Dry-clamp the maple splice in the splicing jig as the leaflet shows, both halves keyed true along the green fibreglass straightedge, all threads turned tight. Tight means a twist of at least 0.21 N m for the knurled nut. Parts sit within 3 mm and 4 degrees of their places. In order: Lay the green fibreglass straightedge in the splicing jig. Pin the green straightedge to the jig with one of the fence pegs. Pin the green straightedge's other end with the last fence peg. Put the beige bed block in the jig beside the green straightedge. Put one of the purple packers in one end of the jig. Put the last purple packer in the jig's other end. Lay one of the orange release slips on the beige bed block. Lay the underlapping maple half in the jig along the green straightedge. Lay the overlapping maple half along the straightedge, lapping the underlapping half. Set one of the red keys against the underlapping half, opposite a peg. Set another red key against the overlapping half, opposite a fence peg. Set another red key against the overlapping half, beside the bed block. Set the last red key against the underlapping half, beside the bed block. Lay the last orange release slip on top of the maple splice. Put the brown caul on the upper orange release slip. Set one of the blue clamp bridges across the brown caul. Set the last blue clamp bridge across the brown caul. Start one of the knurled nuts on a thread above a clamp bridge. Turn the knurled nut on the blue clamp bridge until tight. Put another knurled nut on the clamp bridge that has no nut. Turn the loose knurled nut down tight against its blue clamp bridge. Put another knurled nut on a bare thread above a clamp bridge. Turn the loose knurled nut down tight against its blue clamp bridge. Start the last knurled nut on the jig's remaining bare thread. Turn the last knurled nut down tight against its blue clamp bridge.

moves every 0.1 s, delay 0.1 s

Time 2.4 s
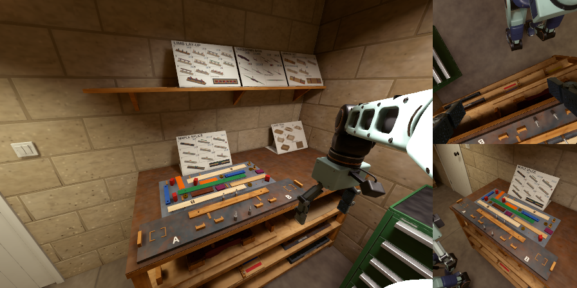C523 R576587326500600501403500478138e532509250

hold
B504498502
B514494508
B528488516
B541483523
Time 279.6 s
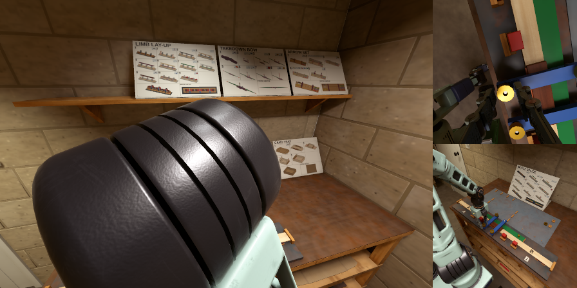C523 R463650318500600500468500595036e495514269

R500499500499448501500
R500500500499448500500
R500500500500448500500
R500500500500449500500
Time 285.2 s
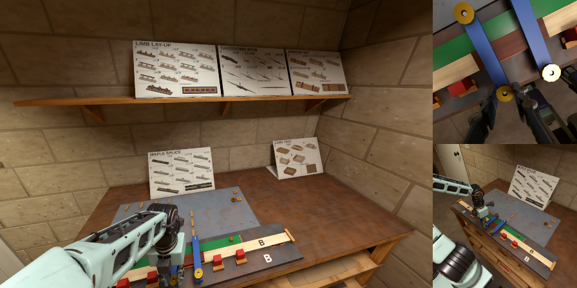C523 R463650318499600499600501502029e463538241

hold
R501499500500492499510
R501499500500482499507
R500500500500467499500
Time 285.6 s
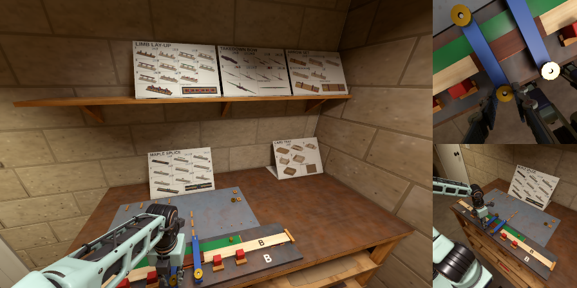C523 R463650318499600500600501504032e460541240

R500500500500454500500
R500500500500448500500
R501500500500446500500
R500500500500447500500
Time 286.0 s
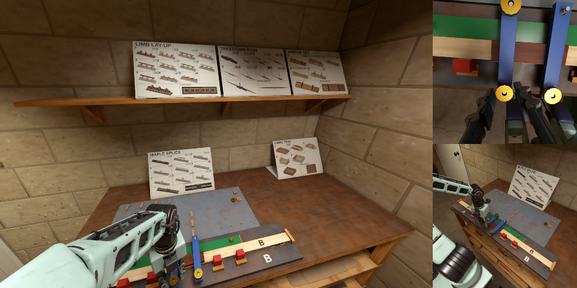C523 R463650318500600500579500562036e467533244

R500500500500447500500e520482515
R500500500500446500500
R500500500500447500500
R500500500500447500500
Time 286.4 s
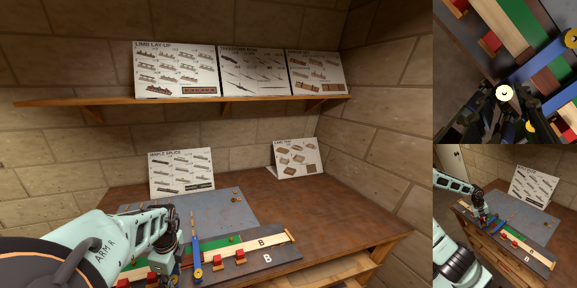C523 R463650318500600500510500600036e476524251

R500500500499448500500
R500499500499447500500e517490516
R500499500500448501500
R500500499500448501500
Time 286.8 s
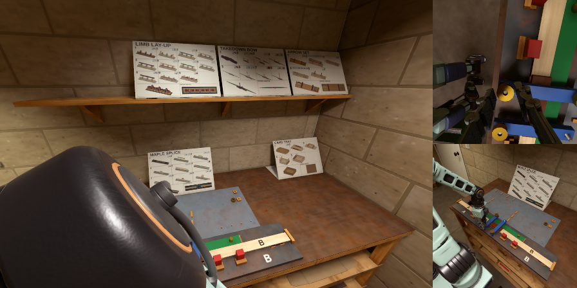C523 R463650319500600500434500575036e484519259

R500500500500447500500
R500500500499448500500
R499500500499447500500e509497510
R500500500500447500500
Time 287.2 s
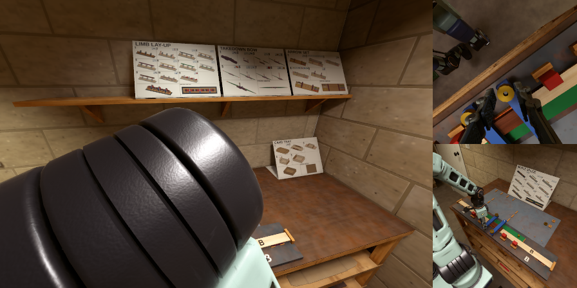C523 R463650318500600500400500506036e492515266

R500500500500447500500
R500500500500447500500
R500500500499447500500
R500500500499448500500
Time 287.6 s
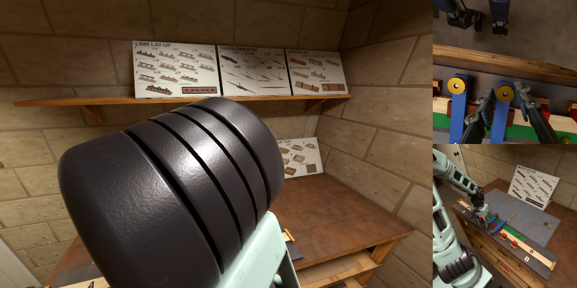C523 R463650319500600500427500431036e495514269

R500500500500447500500e504498505
R500500500500447500500
R500500499499452500500
R500500501499470500500
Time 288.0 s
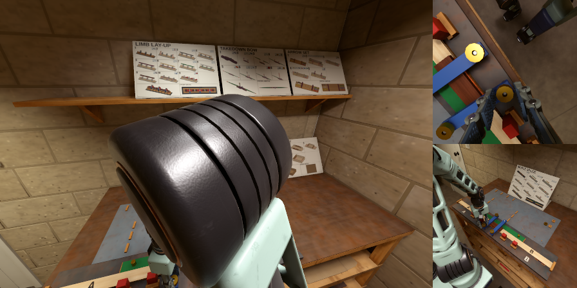C523 R463650318500600500499500400036e498514273

R500500500500490500500
hold
hold
R500500501500508501480
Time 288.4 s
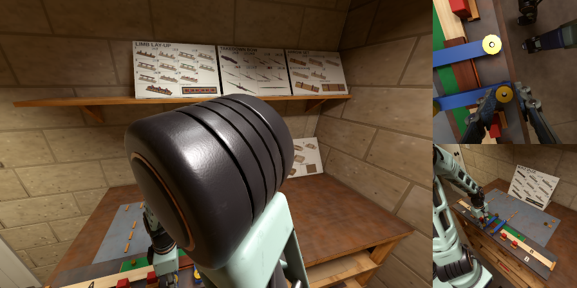C523 R463650318501600500526500403036e499514274

R500500501500518500500
R500500500500533500500
R500500499500547500500e494501492
R500500500500553500500
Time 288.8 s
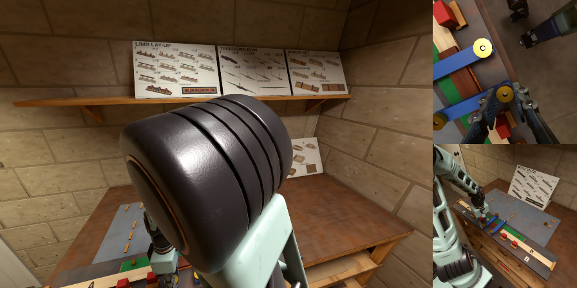C523 R463650319500600500497500400029e498514273

R500500500500553499500
R500500500501554499500
R500500500501554499500
R500500500501555500500e490503489
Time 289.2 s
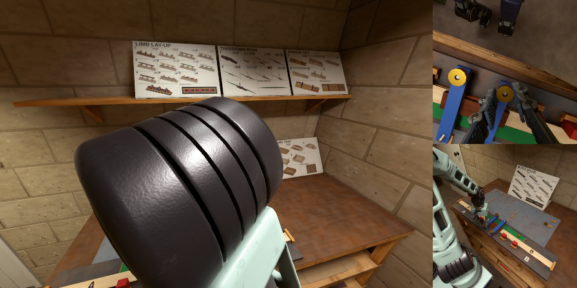C523 R463650318500600499426500432029e495514270

R500500500501555499500
R501500501501554499500
R501500501500554499500
R501500501500554499500e485507485
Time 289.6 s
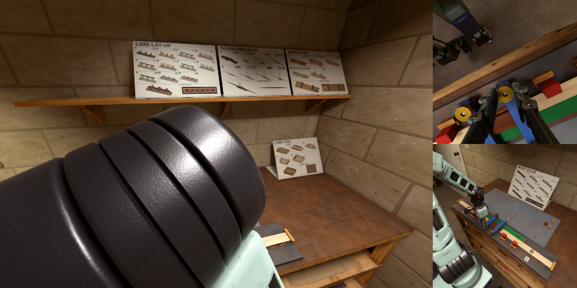C523 R463650318500600500400500509029e491516265

R501500501500554499500
R501500500501554499500
R502500500501554499500e480511481
R502500500500555499500
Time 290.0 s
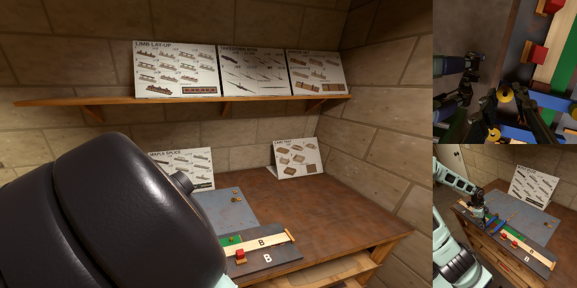C523 R463650318499600500439500579029e485518259

R502499500500555499500
R502499500500554499500
R502499500500554499500
R502499500500555499500
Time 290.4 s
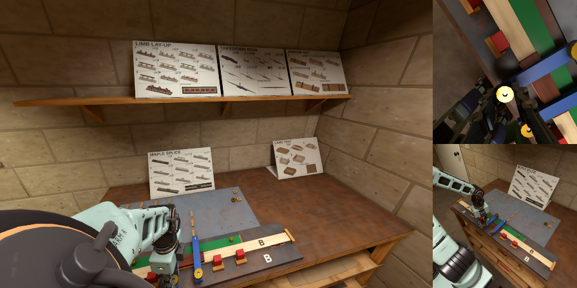C523 R463650318499600500516500599029e476524251

R502499500500554499500e474525480
R502499500500554499500
R501499500500551499500
R501499500500539499500
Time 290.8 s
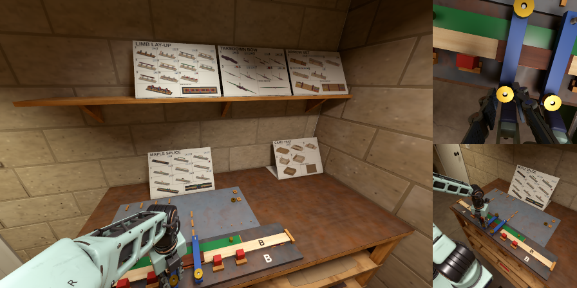C523 R463650319499600500583501555029e466534243

R501499500500523499500
R501499499500516499500
R501499499500515499500
R501499499500515499500e491513494
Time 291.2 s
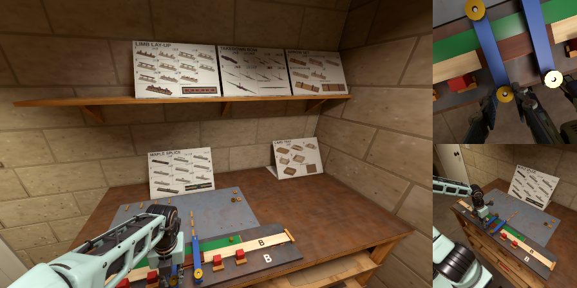C523 R463650319499600500599501515029e461539240

R501499500499515499500e480529488
R501499500499514499500e468553483
R500499500500509499500e475546486
hold
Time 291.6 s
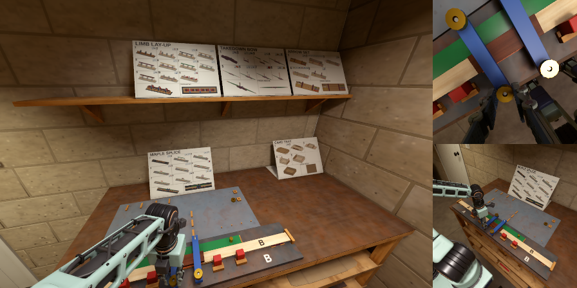C523 R463650318499600499600501492029e453552236

hold
R500499500500492499510
R500499500500482499507
R501499500500467500500e506487503
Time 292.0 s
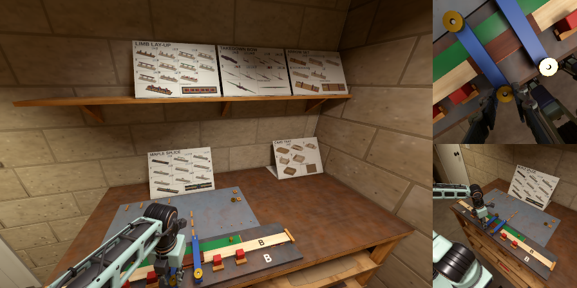C523 R463650319500600500600500494029e451556234

R501500500500454500500
R500500500500448500500
R500500500500447500500
R500500500500447500500e514479508
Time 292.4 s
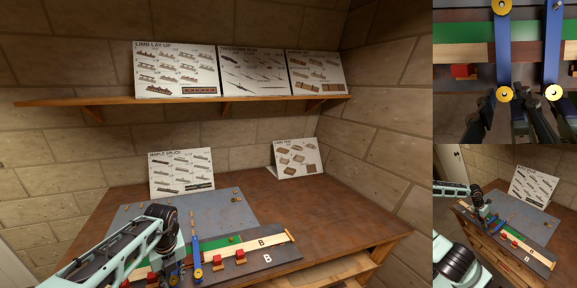C523 R463650319500600500584500554036e455549237

R500500499500447500500
R500499499500446500500
R501499500500447500500
R500500500500447500500e517479513
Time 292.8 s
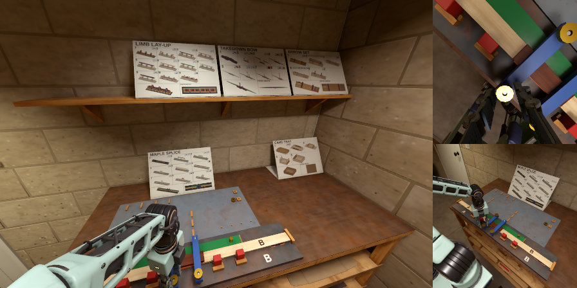C523 R463650319500600500519500598036e462538241

R500500500500448500500
R500500500500447500500
R501500500500447500500
R500500500500446500500e520483516
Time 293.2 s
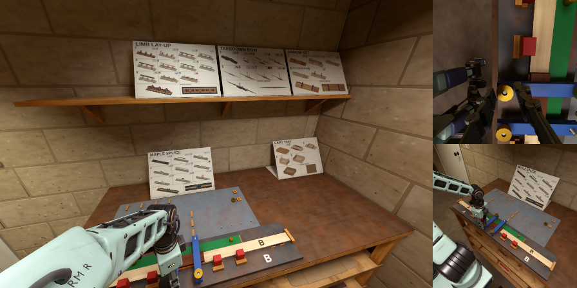C523 R463650319500600500442500582036e471529248

R500500500500447500500
R500500500500447500500
R500500500500447500500
R500500500500446500500e517490516
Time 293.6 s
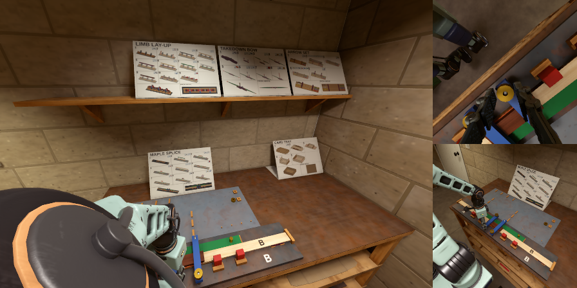C523 R463650319500600500401500514036e480521255

R500500500500446500500
R500499499499447500500
R500499500499448500500
R500500500500446500500e511495511
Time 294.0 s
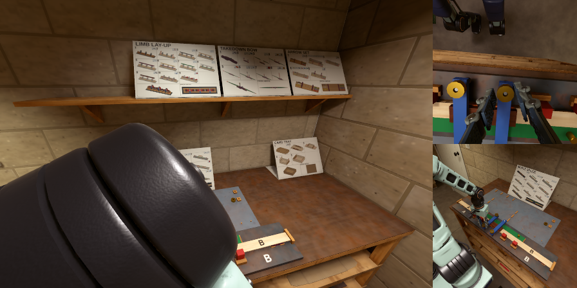C523 R463650318500600500422500438036e488517263

R500500500500447500500
R500500499500447500500
R500500500500448500500
R500500500500448500500e507498507
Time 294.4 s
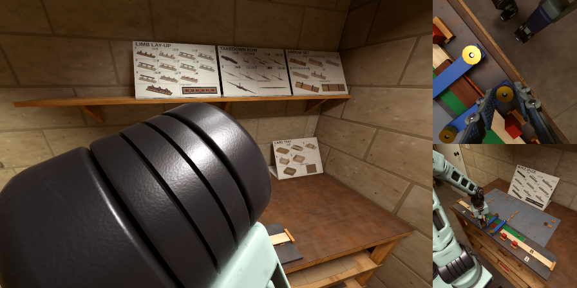C523 R463650318500600500492500400036e493515268

R500500500499451500500
R500500500499470500500
R500500501500489500500
hold
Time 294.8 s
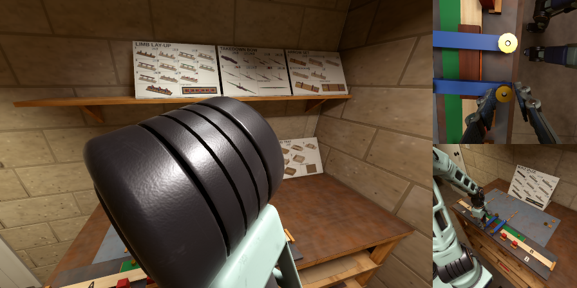C523 R463650319500600500555500416036e496514271

hold
R500500500500508500480
R500500500500518500500
R500500500500533500500
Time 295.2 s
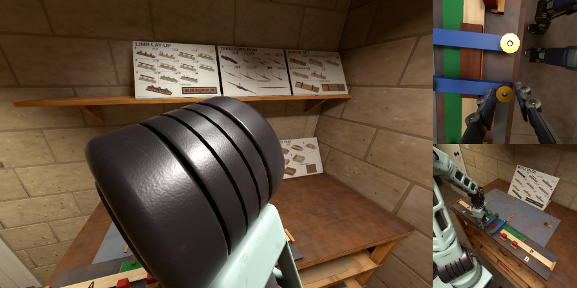C523 R463650319500600500553500415033e496514271

R500500499500546500500e492503491
R500500499500552500500
R500500499500552500500
R500500500500552500500
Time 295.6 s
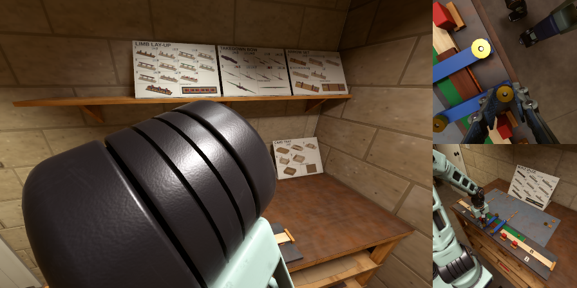C523 R463650319500600500493500400029e493515268

R500500500500552499500e487505487
R500500500501551499500
R500500500501551499500e485507485
R501500500501552499500
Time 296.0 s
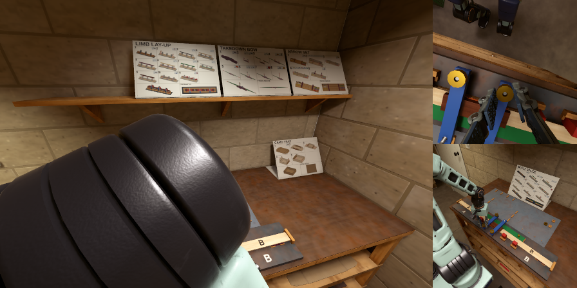C523 R463650318500600500424500435029e489517263

R501500500501552499500e481510483
R501500501500552499500
R501500501500552499500e478514481
R501500501501552499500
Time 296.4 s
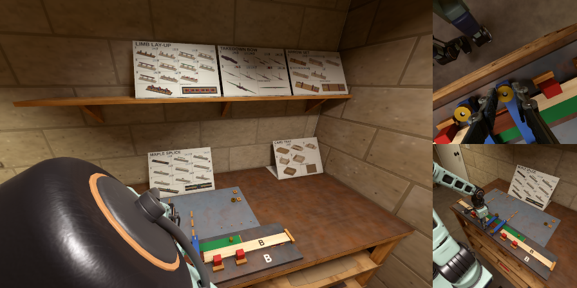C523 R463650318499600499400499508029e481521257

R501500501501551499500
R501499501500553499500e476520480
R501499501500552499500
R501499501500551498500
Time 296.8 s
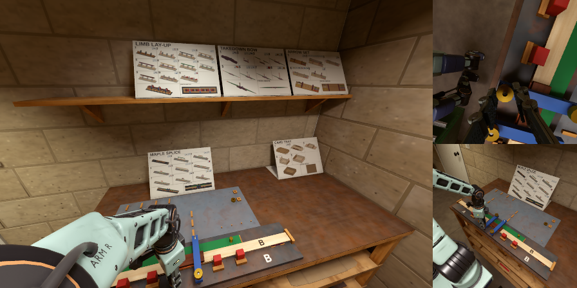C523 R463650318499600500436499577029e472527248

R501499501500552498500
R501499500500552499500
R502499500500553499500e479526485
R501499500500553499500
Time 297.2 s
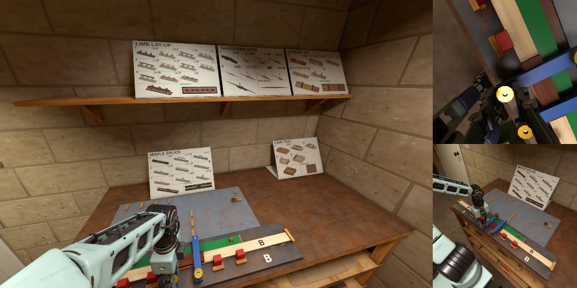C523 R463650318499600500508500600029e464537242

R500499501501549500500
R500500501500530500500
hold
hold
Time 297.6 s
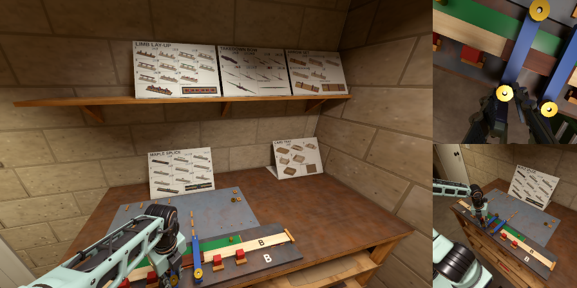C523 R463650319500600500566500575027e457545238

hold
R500500501501516500500
R500500501501528500500
R501500500500522500500
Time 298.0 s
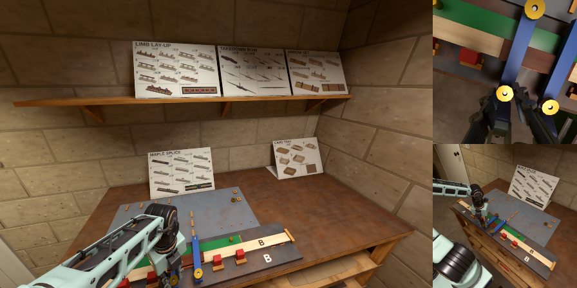C523 R463650318500600500573500568028e456546237

hold
hold
R501500500500502499517
hold
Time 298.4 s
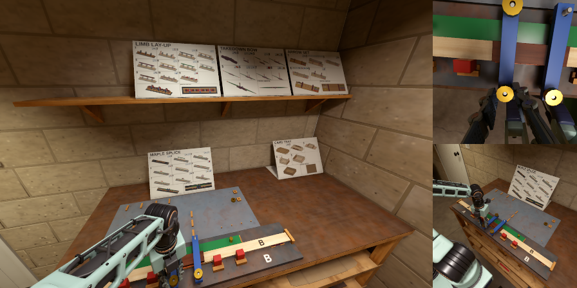C523 R463650319499600500584501554029e455548237

hold
hold
hold
hold
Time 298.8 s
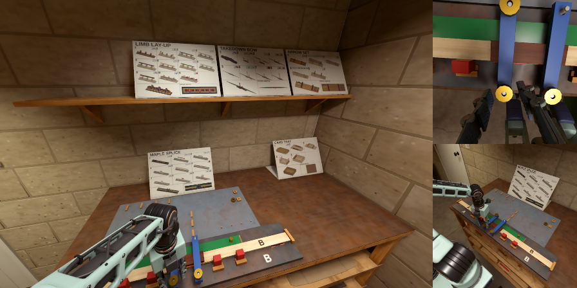C523 R463650319500600500585500553046e455549237

R500498500500499500500
R502489503500498500500e502498498
R504480507500497500500
R511483519500492500500
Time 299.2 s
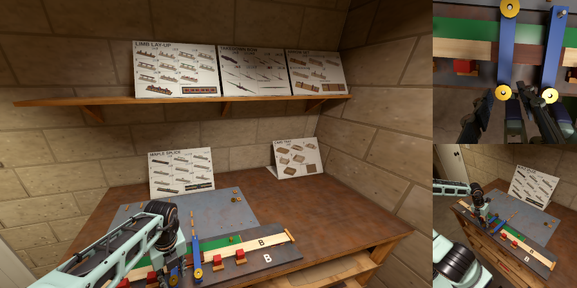C523 R464647320500600500584500554046e455548236

R518492531500488500500
R523500540500484500500
R526502544500482500500
R528503547500481500500
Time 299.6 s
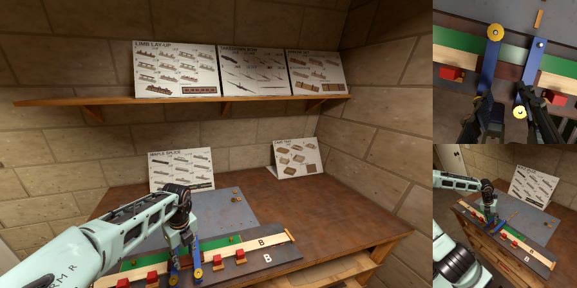C523 R472644334500600500571500570046e456543250

R528503548500481500500e503496556
R527503547501481500500e505500552
R527503547501480500500e509501551
R528504547501481500500e512503550
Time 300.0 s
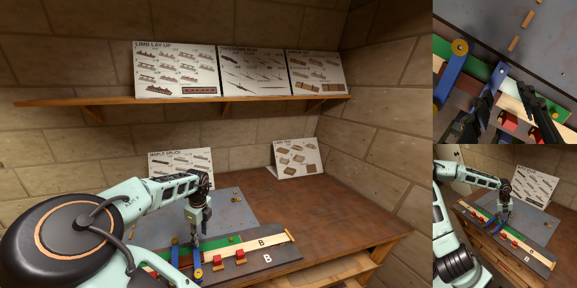C523 R484645354500600499548501588046e458541275

R528504547501481500500e514505549
R527503547501481500500e516507547
R527503547501481500500e518510545
R527503547501481501500e520512544
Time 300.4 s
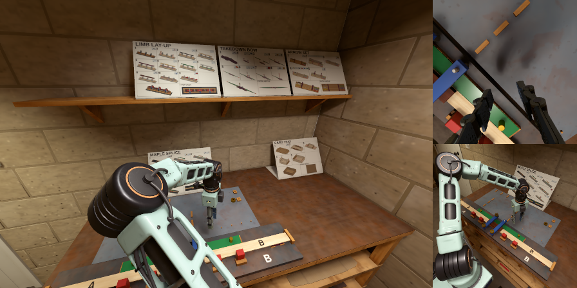C523 R496647375500600499521501598046e464544297

R527503546501481501500
R527503547501481500500
R528504548501481500500
R527504547501481500500
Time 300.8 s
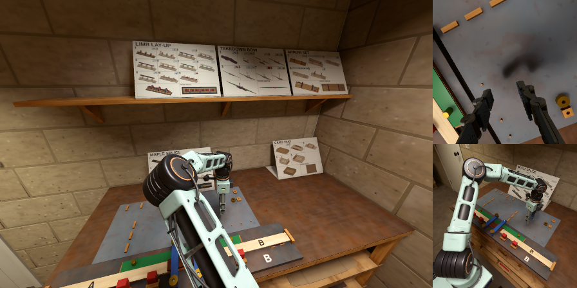C523 R509648396500600499492501600046e474550317

R527504547502481500500
R525503546502481501500
R524503543501483501500e533526531
R520503535501486500500
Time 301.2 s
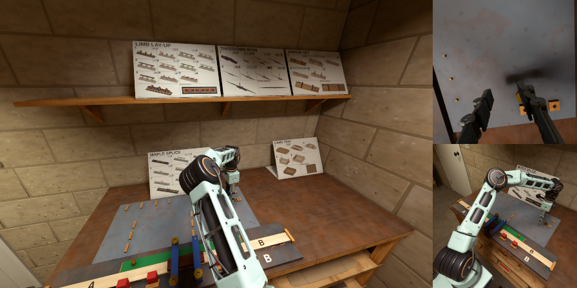C523 R521650416500600499464501593046e489559334

R513503524501490500500
R505501512
hold
R499500501501500500500
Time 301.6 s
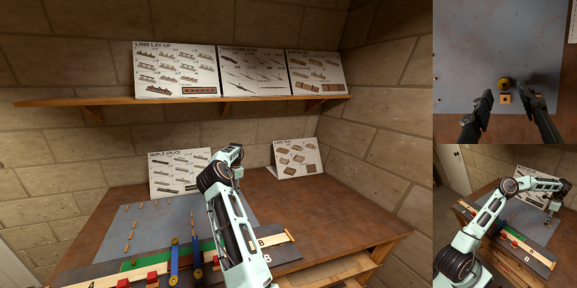C523 R526651424500600499453501588046e499567342

hold
R500501500
R501508499501500500500
R501516499501499501500
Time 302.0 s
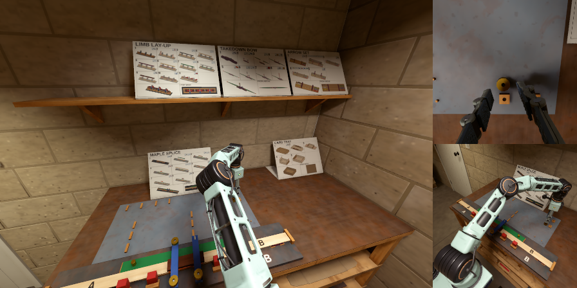C523 R526651424500600500453500588046e499567342

R501521499501499501500
R502522499
R501518499
R500514500
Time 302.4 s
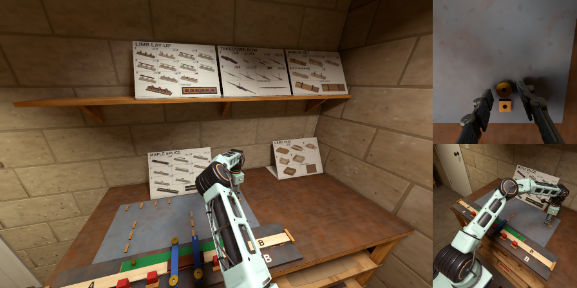C523 R526660424499600501452499588046e498569342

R500508500
hold
hold
hold
R500500500501500500472
